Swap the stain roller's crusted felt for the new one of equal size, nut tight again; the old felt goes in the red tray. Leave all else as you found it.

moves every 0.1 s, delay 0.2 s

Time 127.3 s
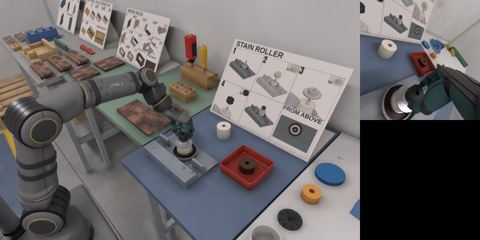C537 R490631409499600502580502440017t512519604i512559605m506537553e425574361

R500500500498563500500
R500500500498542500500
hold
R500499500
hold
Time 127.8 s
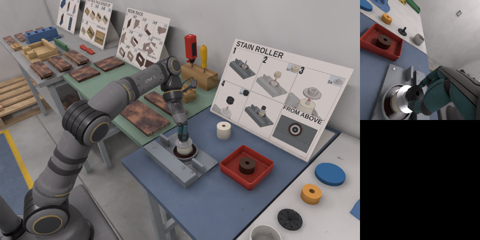C537 R490631409500600501511501401017t512518604i512559605m506537553e438585372

hold
R501499500500499500500t503514497i502485496
R501499500500494500500t502506499i501494499
R501499500500475500500t500499500i500501500
R501499500501454500500t500499500i500501500
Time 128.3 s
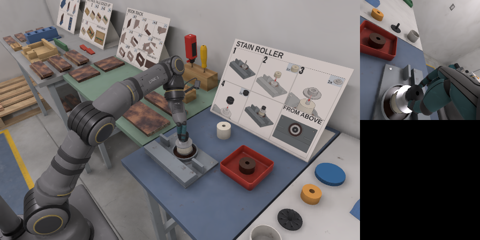C537 R490631409500600500505500400018t512518604i512559605m506537553e439586373

R501499500500438500500t499498500i500501500e463467466
R500500500500432500500t499498500i500501500
R500500500499430500500t499496500i500503500
R499500500499429500500
R499500500500430500500t500498500i501503500m500499503
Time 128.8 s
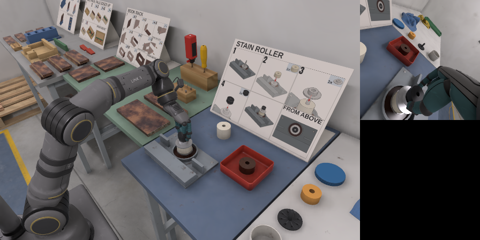C537 R491631410500600501570501428022t512515604i512562605m506537553e424574360

R500500500500431500500m500499506
R501499500501435500500t501500500m500499507
R502498500501440499500m500500505
R503497500502443499500m500500504
R503497500502443498500
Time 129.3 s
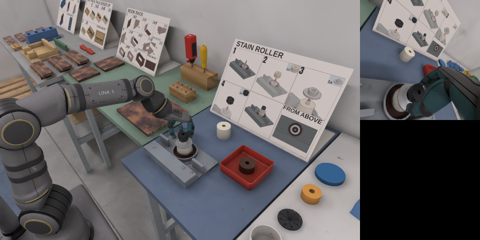C537 R490632410498600499599502511026t512513604i513565605m506536558e406569355

R503498501502442499500
R502499501501438499500
R502499501501434499500
R501499501502431499500
R501499501502429500500
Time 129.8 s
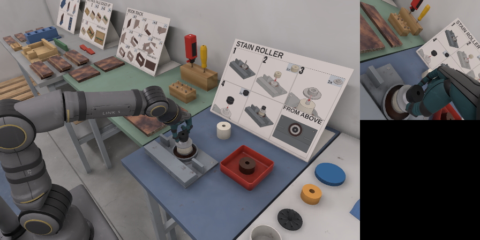C537 R490631410499600499559502581026t513513604i513566605m506536562e409570353

R500499500501428500500
R500500500501429500500
R500500499501429500500
R500501499500432501500
R500501498500450501500
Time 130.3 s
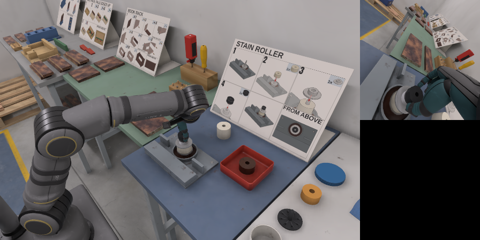C537 R490631410500600500452501588026t513513604i513566605m506536562e438581354

hold
R500499499500490500500
hold
hold
hold
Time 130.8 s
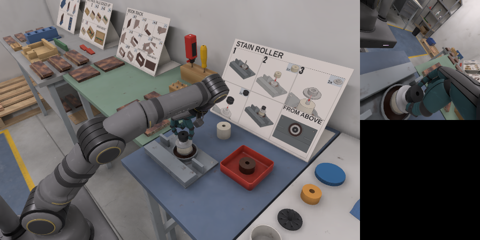C537 R490631410500600500414500550026t513513604i513566605m506536562e448589360

Rt500505500i500495500
R500500500500501500500
R500500500500503500500t500505500i500495500
R500500500500509500500t500499500i500495500
R500499500500527500500t500499500i500495500
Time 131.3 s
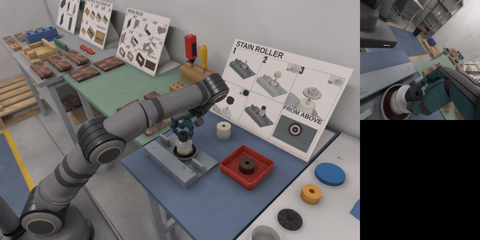C537 R490631410500600500414500551021t513516604i513561605m506536562e448589360

R500499500500547500500t500501500i500499500
R501499499500562500500t501508499i501494498
R501500499500569500500t501514498i501488497m500500498
R501500499500570500500t502518496i502484495m500500497
R501500499500571500500
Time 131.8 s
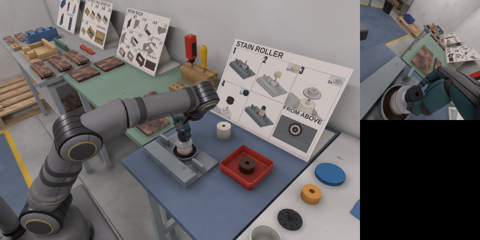C537 R490631410500600499452501588019t512516604i513559605m506536562e438581354

R501500499500571500500t503517496i502484495m500500497
R501499499501570499500m500500497
R501499499501566499500
R500499499501561499500m500500497
R500499500500557499500
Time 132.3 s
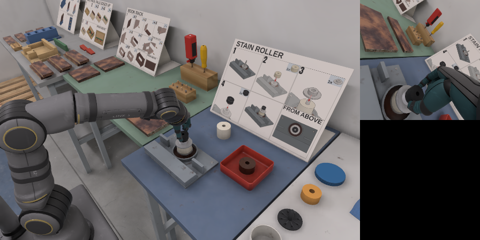C537 R491631410499600499550501586018t512518604i513559605m506536557e413570353

R500500500500555500500
R500500500499555499500t502514497m500501498
R500499500499559499500
R501499500499564499500
R501499500499569498500e551510510
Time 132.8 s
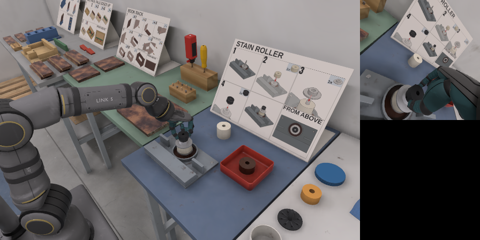C537 R490631410498600500598502521017t513519604i512560605m506537554e405569354

R501498500499571498500
R501498500499571498500
R501499500499571499500
R500499500498571500500
R500499500498569500500
